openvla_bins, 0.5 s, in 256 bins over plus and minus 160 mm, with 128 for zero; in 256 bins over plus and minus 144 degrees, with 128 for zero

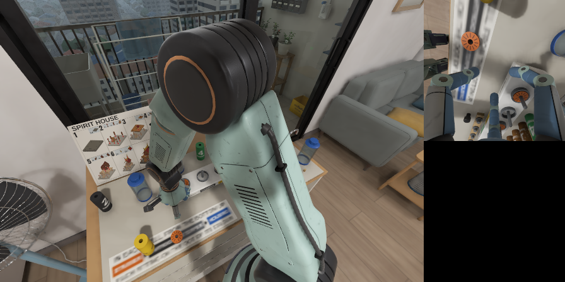R -134 244 660, -1 70 71, -27 -69 67, 62, tips 0 -39 146, 33 19 146, -34 19 146. Base. Camera 749, 0 -70 -71

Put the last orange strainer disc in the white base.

125 191 108 128 126 126 111 128 128 128 128 128 128 128 128 128 128 128 128
